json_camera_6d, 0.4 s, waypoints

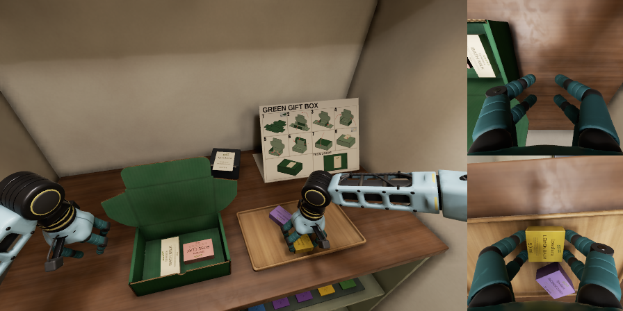R 200 252 648, 0 79 61, -98 11 -15, 53, tips 18 -34 131, 19 35 131, -19 35 131, -19 -34 131. L -346 215 526, -4 68 74, -98 14 -18, 28, tips 19 22 131, 19 -22 131, -19 -22 131, -19 22 131. Base. Head -13 38. Camera 1444, 0 -79 -61
{"right": {"position": [0.200, 0.252, 0.648], "rotation": [0.189, 0.604, -0.774, -0.982, 0.114, -0.151], "gripper": 0.053, "thumb": [0.018, -0.034, 0.131], "index": [0.019, 0.035, 0.131], "middle": [-0.019, 0.035, 0.131], "ring": [-0.019, -0.034, 0.131]}, "left": {"position": [-0.346, 0.215, 0.526], "rotation": [0.218, 0.725, -0.653, -0.975, 0.135, -0.176], "gripper": 0.028, "thumb": [0.019, 0.022, 0.131], "index": [0.019, -0.022, 0.131], "middle": [-0.019, -0.022, 0.131], "ring": [-0.019, 0.022, 0.131]}, "base": [0.000, 0.000, 0.000], "head": [-0.220, 0.659]}

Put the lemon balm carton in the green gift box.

{"right": {"position": [0.199, 0.239, 0.638], "rotation": [0.189, 0.605, -0.774, -0.982, 0.114, -0.151], "gripper": 0.036, "thumb": [0.018, -0.021, 0.128], "index": [0.019, 0.016, 0.128], "middle": [-0.019, 0.016, 0.128], "ring": [-0.019, -0.016, 0.128]}, "left": {"position": [-0.346, 0.215, 0.527], "rotation": [0.218, 0.726, -0.653, -0.975, 0.135, -0.176], "gripper": 0.028, "thumb": [0.019, 0.022, 0.131], "index": [0.019, -0.022, 0.132], "middle": [-0.019, -0.021, 0.131], "ring": [-0.019, 0.022, 0.131]}, "base": [0.000, 0.000, 0.000], "head": [-0.220, 0.659]}
